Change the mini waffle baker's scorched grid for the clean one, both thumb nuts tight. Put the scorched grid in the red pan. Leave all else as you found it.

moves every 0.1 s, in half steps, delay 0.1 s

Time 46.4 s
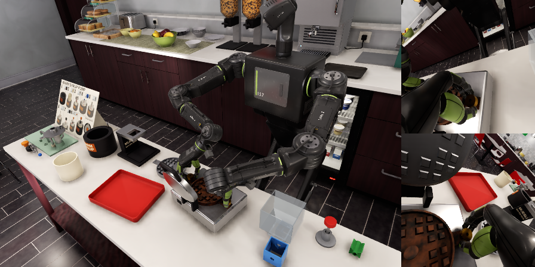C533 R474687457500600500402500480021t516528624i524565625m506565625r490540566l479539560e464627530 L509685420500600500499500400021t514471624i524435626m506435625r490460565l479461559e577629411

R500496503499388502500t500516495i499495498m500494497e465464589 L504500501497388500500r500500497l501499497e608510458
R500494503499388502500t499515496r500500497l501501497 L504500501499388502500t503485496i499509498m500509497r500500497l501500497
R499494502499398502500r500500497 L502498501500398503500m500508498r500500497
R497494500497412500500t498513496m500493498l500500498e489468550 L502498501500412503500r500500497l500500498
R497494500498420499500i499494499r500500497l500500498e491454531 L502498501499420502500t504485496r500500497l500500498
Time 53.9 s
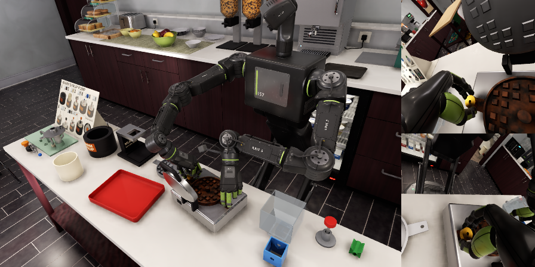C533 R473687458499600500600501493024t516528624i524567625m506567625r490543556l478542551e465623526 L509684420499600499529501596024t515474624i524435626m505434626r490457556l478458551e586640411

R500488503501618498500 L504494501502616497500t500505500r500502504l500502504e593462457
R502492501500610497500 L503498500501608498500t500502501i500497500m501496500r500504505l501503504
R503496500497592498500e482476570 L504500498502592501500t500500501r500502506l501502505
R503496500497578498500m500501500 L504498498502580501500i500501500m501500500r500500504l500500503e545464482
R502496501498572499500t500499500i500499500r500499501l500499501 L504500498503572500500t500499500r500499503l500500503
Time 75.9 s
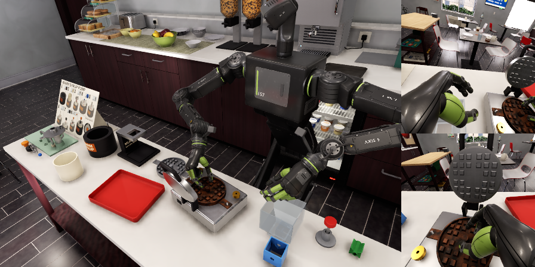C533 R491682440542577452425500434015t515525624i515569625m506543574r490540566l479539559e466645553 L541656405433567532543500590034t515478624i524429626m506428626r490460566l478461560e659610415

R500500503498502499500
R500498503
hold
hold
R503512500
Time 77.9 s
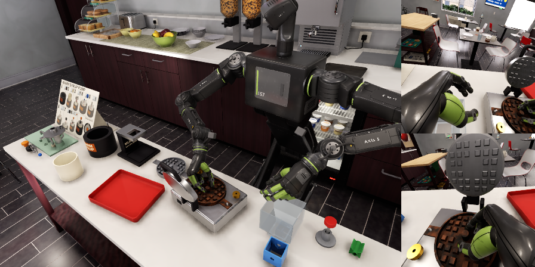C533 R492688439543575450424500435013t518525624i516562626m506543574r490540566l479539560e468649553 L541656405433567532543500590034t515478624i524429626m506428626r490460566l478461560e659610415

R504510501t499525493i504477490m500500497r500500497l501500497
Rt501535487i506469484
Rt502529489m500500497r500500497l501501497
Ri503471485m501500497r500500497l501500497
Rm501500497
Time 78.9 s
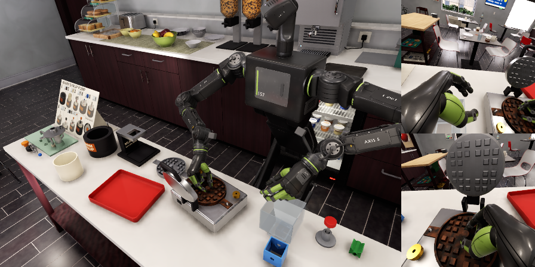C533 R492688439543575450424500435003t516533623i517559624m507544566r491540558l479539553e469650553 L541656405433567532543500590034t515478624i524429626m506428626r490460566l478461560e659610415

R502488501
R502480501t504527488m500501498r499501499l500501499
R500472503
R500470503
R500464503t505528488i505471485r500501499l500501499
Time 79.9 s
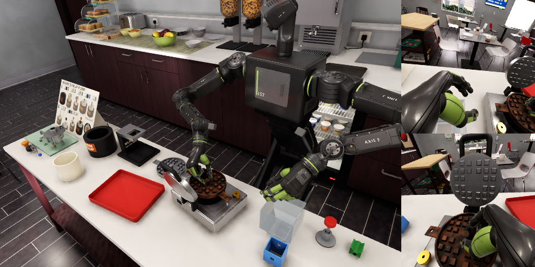C533 R492678439542576451424500435004t516532623i516558624m507545563r490542556l478542551e466645552 L541656405433567532543500590034t515478624i524429626m506428626r490460566l478461560e659610415

R482496519
R464496538500504500500
R445496559500508500500e489476562
R434496573500508500500e489468578
R425496578500508500500e495466583
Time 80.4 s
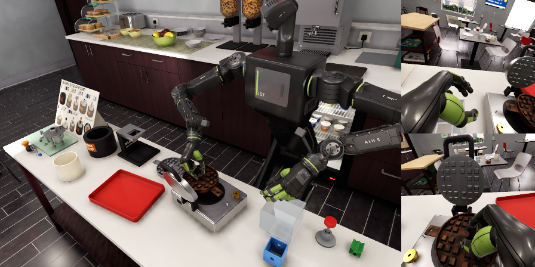C533 R481678450540576449421500439004t516532623i516558624m507545563r490542556l478542551e464640565 L541656405433567532543500590034t515478624i524429626m506428626r490460566l478461560e659610415

R423496574498508499500e499462578
R411496560499510502500e500462561
R404496541500510500500e499468537
R398494516500510500500e494474508
R394496495500510500500e488480483
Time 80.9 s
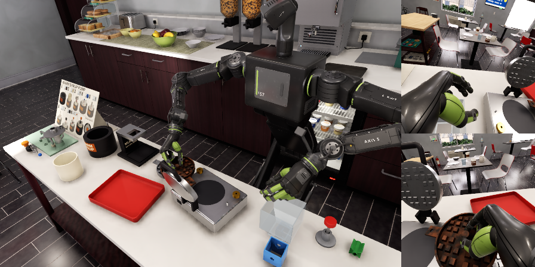C533 R455678463535576445416500446004t516532623i516558624m507545563r490542556l478542551e463631579 L541656405433567532543500590034t515478624i524429626m506428626r490460566l478461560e659610415

R396494483500510500500e488488467
R395494481499510502500e488492460
R395494481499510502500e487490452
R397496482500510500500
R398500483500510500500t506529487r500501500
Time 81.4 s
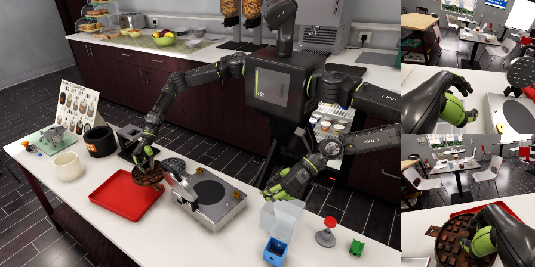C533 R428678458531576442412500453004t516532623i516558624m507545563r490542556l478542551e460628570 L541656405433567532543500590034t515478624i524429626m506428626r490460566l478461560e659610415

R403508487500510503500
R418522494
R438536501500504500500
R459540506
R474534507
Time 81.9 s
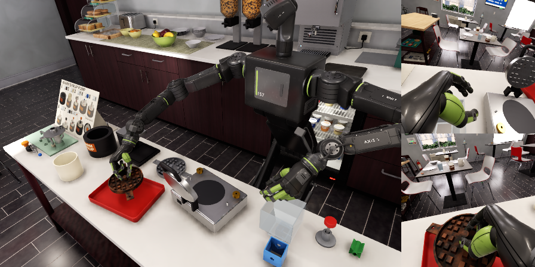C533 R405685455528575441410500457004t518532623i516558624m507545563r490543556l478542551e461634552 L541656405433567532543500590034t515478624i524429626m506428626r490460566l478461560e659610415

R488518506
R500504503t503529487
hold
hold
R497518498
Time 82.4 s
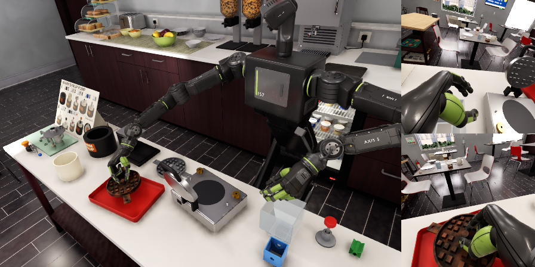C533 R403688456528576441410500457004t518532623i516558624m507545563r490543556l478542551e462636550 L541656405433567532543500590034t515478624i524429626m506428626r490460566l478461560e659610415

R493538492502498501500
R499548492t502529487
R501544498
R503534502500500500500
R503522505 L502496504499500502500
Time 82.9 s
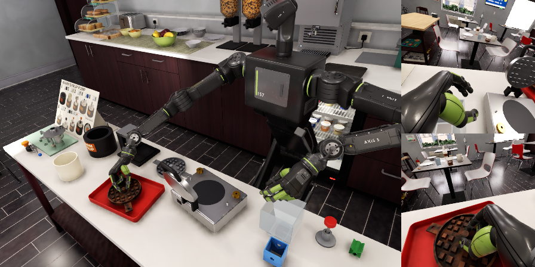C533 R402699454529576441410500456004t517532623i516558624m507545563r490543556l478542551e467642539 L541656405433567532543500590034t515478624i524429626m506428626r490460566l478461560e659610415

R502518504
R503514502
R504508501
hold
hold
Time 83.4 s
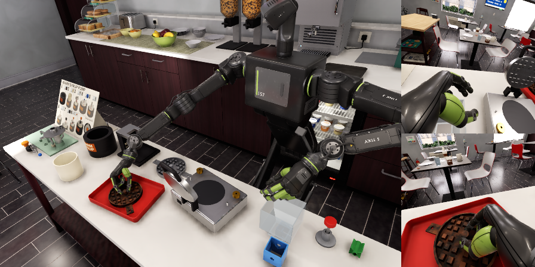C533 R402702454528575441410499456004t517532623i516558624m507545563r490543556l478542551e468643536 L541656405432567532543501590034t515478624i524429626m506428626r490460566l478461560e659610415

R504510501t502522491i504478490
Rt500508498i501492498
Rt500499500i500502500
Rt500498500i500504500
R506510502t500496499i500506500
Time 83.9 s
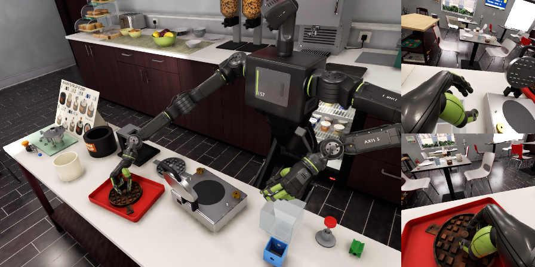C533 R402702454528575441410499457007t518529623i517559624m507545563r490543556l478542551e468643535 L541656405432567532543500590034t515478624i524429626m506428626r490460566l478461560e659610415

Rt498496500i499509501m500501503r500500503l500498504
R506504502t497495501i498510502m500499504r500499504
R504482501t497496502i498512503m500499508r500498507l500498508
R506456502i498511502m500500505
R513442510505496504500t499501500i499503500m500501504r500500503e470470566 L500498503
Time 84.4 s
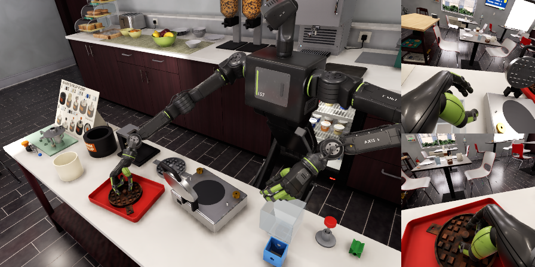C533 R402698454528576441410500456019t515524624i515571626m507544570r490541563l478539558e466642540 L541656404433567532543500590034t515478624i524429626m506428626r490460566l478461560e659610415

R525446523509490507500t500502500i500498500m500500502r500500502e470460573
R548462539518482517500i500496500m500500502r500500502l501500501
R569482552527474524500m499500502
R578490557534468527500m499500502
R579494558538466530500r500499501
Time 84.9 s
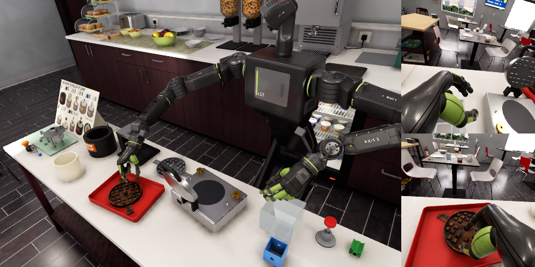C533 R414691464523589460418495443016t515525624i515569626m506544572r490541565l479539560e460632559 L541656405432567532543500590034t515478624i524429626m506428626r490460566l478461560e659610415

R581496559538466530500
R582498560538466530500m500500501
R578500557534470527500
R569504552527476521500
R560508550516486512500
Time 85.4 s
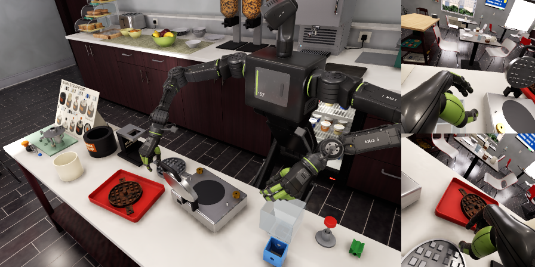C533 R436692483501600497441499419016t515525624i515569626m506544574r490540566l479539560e460623577 L541656405432567532543500590034t515478624i524429626m506428626r490460566l478461560e659610415

R554514548e510492539
R548514543
R538512536
R525508523
hold
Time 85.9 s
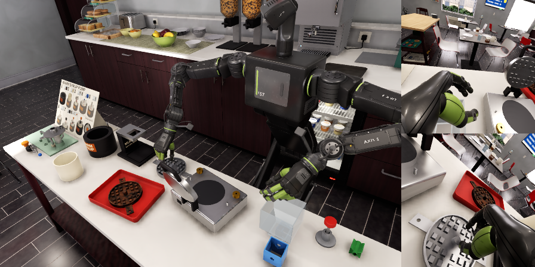C533 R447695493500600500443500418016t515525624i515569626m506544574r490540566l479539560e463622586 L541656405432567532543500590034t515478624i524429626m506428626r490460566l478461560e659610415

hold
hold
R506514505t500503500i500496500
R511528506t500505499i501493499
R509530505t500501500i500497499
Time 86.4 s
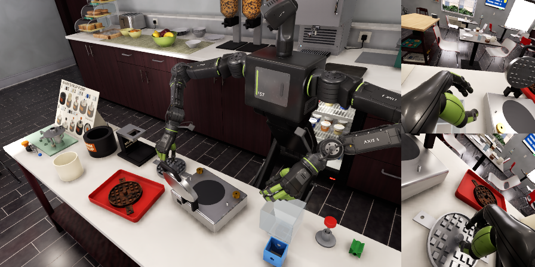C533 R448698494500600500443500418012t515528624i515566626m506544574r490540566l479539560e464624586 L541656405433567532543500590034t515478624i524429626m506428626r490460566l478461560e659610415

R503522502t500501500
R502518501
R502512501
hold
R502500501
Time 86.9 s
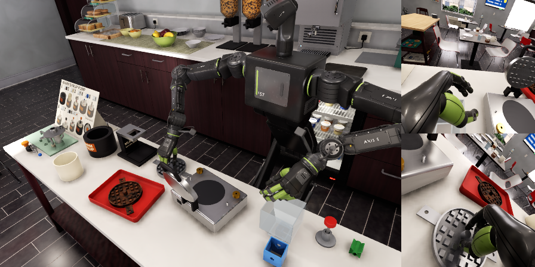C533 R448703494500600500443500418011t515528624i515565625m506544574r490540566l479539560e464626586 L541656405433567532543500590034t515478624i524429626m506428626r490460566l478461560e659610415

Rt500504500i500497500
hold
Rt500504500i500497500
Rt500504500i500496500
Rt501504500i500501500
Rt501501500i500499500
Rt501507498i501493498m500500499r500500499l500500499
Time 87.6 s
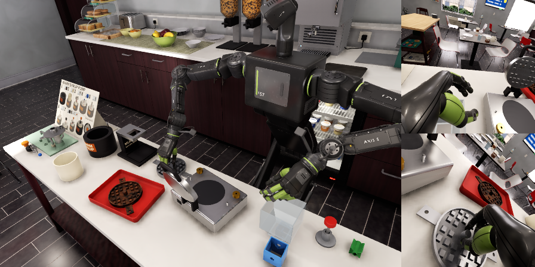C533 R449703494500600500443500418005t515533625i515563625m506544574r490540566l479539560e464626586 L541656405432567532543500590034t515478624i524429626m506428626r490460566l478461560e659610415

Rt502513496i502486496m500500497r500500497l500500497
Rt502516494i503483494
Rt502513495i502487495m500500497r500500497
Rt501509497i501491497m500500497r500500497l501501498
Rt501507498i501493498m500500497l501501498
Rm500500497r500500497l501501498
R502496501m500500497r500500497l500500498
R502486501m500500497l500500498
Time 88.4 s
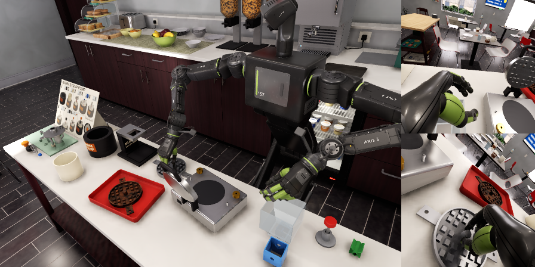C533 R449703494500600500443500418004t515533624i516562625m506544568r491540560l479540555e464626586 L541656405433567532543500590034t515478624i524429626m506428626r490460566l478461560e659610415

R502474501
R499462502t501509498i501492498m500500497r499501499l500501498
R502458501t501510497i501491497r499501499
R502474501m500501498
Rt500504499i500496499r500501499
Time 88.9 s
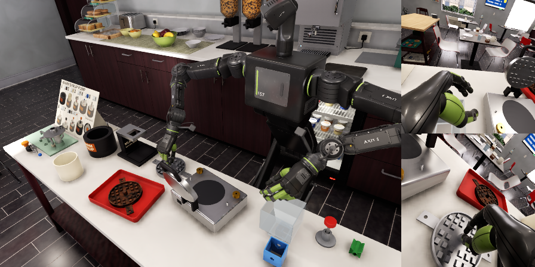C533 R449696494500600500443499418000t516541622i517554623m506544564r490541558l479541552e464623587 L541656405432567532543500590034t515478624i524429626m506428626r490460566l478461560e659610415

Rt499497503i499504503m500499511r500500508l500498508
hold
Rt499499502i499501502
Rt500504500i501496500r500500503
Rt500495500i500503500
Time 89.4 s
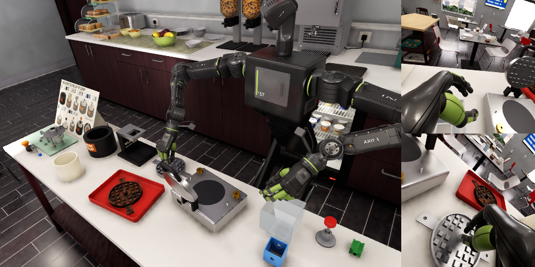C533 R448696494500600500443500418000t515539625i516558626m506543574r490540565l478539559e464623587 L541656405433567532543500590034t515478624i524429626m506428626r490460566l478461560e659610415

Rt500487500i499510500
hold
Ri499507500
hold
hold
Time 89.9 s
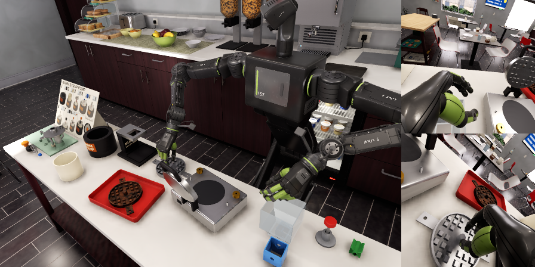C533 R449696494500600500443500418011t515528625i515566626m506543575r490540566l478539560e464623587 L541656405433567532543500590034t515478624i524429626m506428626r490460566l478461560e659610415

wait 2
R500500503
R496512505502498501500
R494526508
R495528506
R499522504
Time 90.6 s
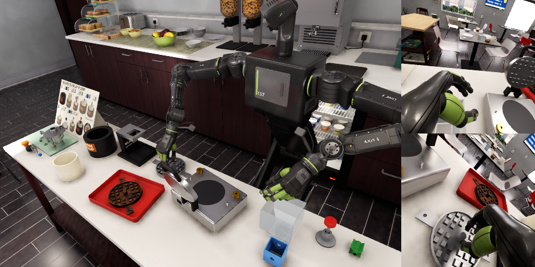C533 R447700495499600501443500418012t515527625i515566626m506543575r490540566l478539560e464624587 L541656405432567532543500590034t515478624i524429626m506428626r490460566l478461560e659610415

R502516501
R503512500
R502510501
Rt501507500i500495500
hold
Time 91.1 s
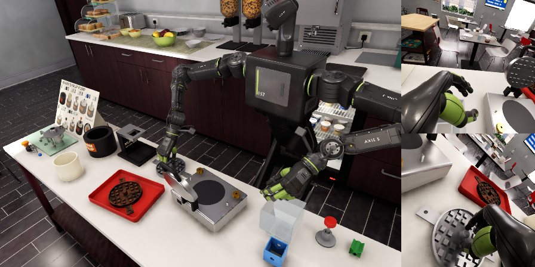C533 R448702495499600501443500418013t514527624i515566626m506543575r490540566l478539560e464625586 L541656405432567532543501590034t515478624i524429626m506428626r490460566l478461560e659610415

Ri500494500
Rt502508499i500499499
Rt501509499i500499499
hold
R499512504498500499500t501508499
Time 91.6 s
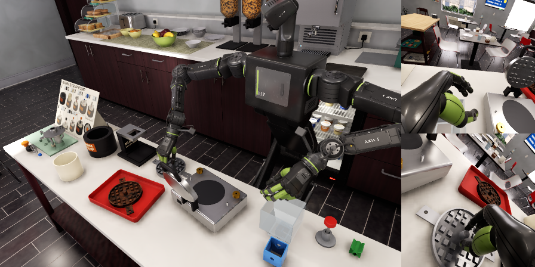C533 R448702495499600501443500418009t514529625i515564626m506543575r490540566l478539560e464625586 L541656405432567532543500590034t515478624i524429626m506428626r490460566l478461560e659610415

Rt501508499i500499500
hold
Rt501508499
Rt501508499
R499512502
Rt502507498i501493499m500500499
Rt502514495i502487496m500500497r500500497l501500498
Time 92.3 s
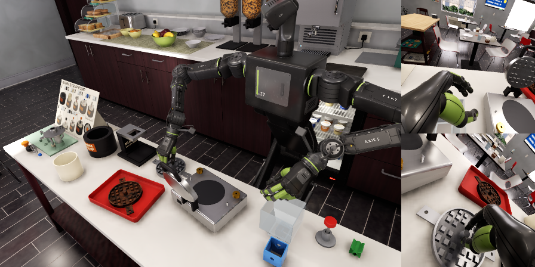C533 R448702495500600501443500418004t513534625i515564626m506543575r490540566l478539560e464625586 L542656405432567532543501590034t515478624i524429626m506428626r490460566l478461560e659610415

Rt503520492i503480493l501500497
Rt503521492m500500497r500500497
Rm500500497r500500497l501500497
Rm500500497r500500497
Rm500500497l501500498
Rm500500497r500500497l500500498
hold
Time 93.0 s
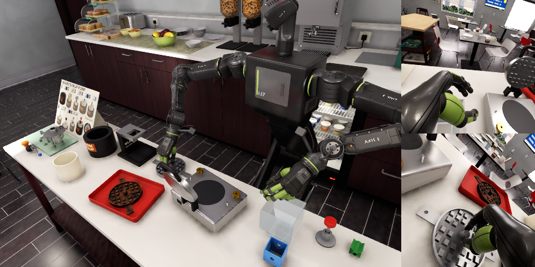C533 R448702495500600500443500418003t514535624i515562625m507544568r490540560l479539555e464625586 L541656405432567532543501590034t515478624i524429626m506428626r490460566l478461560e659610415

R498506503m500500497r500501497l500500498
R498498503
R499488502m500500497r500501498l500501498
R500478503t503518494i503484495m500500497
R502466501t503516495i503486495m500501498r500501499
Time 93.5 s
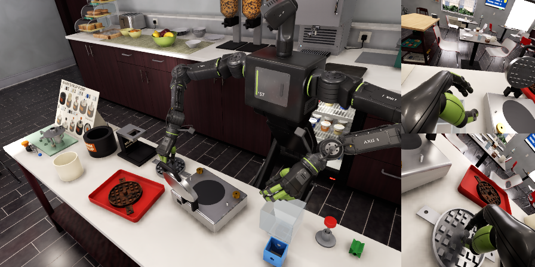C533 R447700495500600501443501418003t514535624i515562625m507544564r490541557l479540552e464625587 L541656405433567532543500590034t515478624i524429626m506428626r490460566l478461560e659610415

R502458501t503518494i503484495l500501499e498478506
R503462500t503519493i503482493r499501499
Rt502520493i502481493r499501499l500501499
Rr499501499
hold
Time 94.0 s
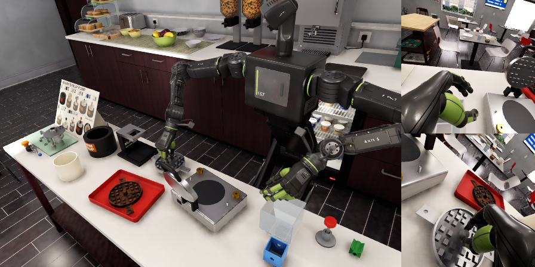C533 R447694495500600500443500418003t514535625i515562625m507545563r490542556l478541551e464621588 L541656405432567532543500590034t515478624i524429626m506428626r490460566l478461560e659610415

hold
R502494501
R502490501
R504470498
R508448493500502500500
